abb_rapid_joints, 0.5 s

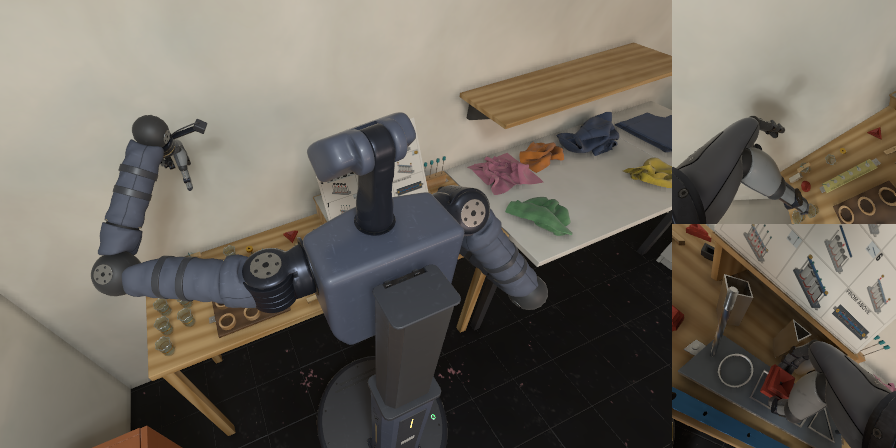R joints -33 29 6 132 17 -61 17, 336 -299 64, 0 0 -100, 100 0 0, 41, tips 16 20 124, 24 75 125, 7 75 125, -10 43 56, -22 42 51. L joints 91 66 -52 106 78 -97 35, 513 346 500, 0 0 -100, -100 0 0, 96, tips 15 12 123, 24 -105 124, 6 -106 125, -10 -40 66, -21 -39 60. Torso joints 793. Base. Camera -395 220 1097, 66 -21 -72, -38 -92 -8
T_ROB_R: MoveAbsJ [-32.8,29.1,5.6,131.8,17.5,-61.1,17.3], vmax, fine, tool0;
T_ROB_R: g_MoveTo 40.6;
T_ROB_R: Set_thumb [15.6,19.7,124.3];
T_ROB_R: Set_index [23.9,75.3,125.2];
T_ROB_R: Set_middle [6.7,75.4,125.0];
T_ROB_R: Set_ring [-10.4,42.9,55.7];
T_ROB_R: Set_little [-22.1,42.0,50.7];
T_ROB_L: MoveAbsJ [90.7,65.9,-52.4,106.0,77.5,-97.4,34.7], vmax, fine, tool0;
T_ROB_L: g_MoveTo 96.0;
T_ROB_L: Set_thumb [15.1,12.3,123.0];
T_ROB_L: Set_index [24.0,-105.5,124.3];
T_ROB_L: Set_middle [5.9,-106.2,125.3];
T_ROB_L: Set_ring [-10.2,-39.9,66.3];
T_ROB_L: Set_little [-21.1,-39.2,59.9];
Set_torso [792.6];
Set_base [0.0,0.0,0.0];

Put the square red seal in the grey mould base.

T_ROB_R: MoveAbsJ [-32.6,27.7,4.0,128.2,15.6,-57.7,16.6], vmax, fine, tool0;
T_ROB_R: g_MoveTo 25.4;
T_ROB_R: Set_thumb [17.5,41.7,119.2];
T_ROB_R: Set_index [22.9,64.5,123.2];
T_ROB_R: Set_middle [5.8,64.8,122.2];
T_ROB_R: Set_ring [-10.5,43.2,55.6];
T_ROB_R: Set_little [-21.4,41.2,51.2];
T_ROB_L: Set_thumb [15.1,12.0,123.1];
T_ROB_L: Set_index [23.6,-105.6,124.3];
T_ROB_L: Set_middle [5.5,-106.2,125.3];
T_ROB_L: Set_ring [-10.3,-40.0,65.6];
T_ROB_L: Set_little [-20.7,-39.1,59.8];
